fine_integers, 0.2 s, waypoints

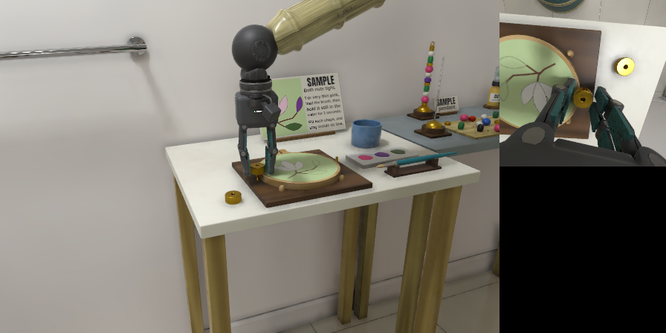R 760 -114 52, 0 0 -100, 65 76 0, 37. Base. Camera 234 450 351, 65 -66 -37, -72 -69 -3
76017,-11391,5158,10781,29454,-11,3700,0,0,0

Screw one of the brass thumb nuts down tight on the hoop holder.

76081,-11363,5141,3899,31131,19,3704,2,0,2
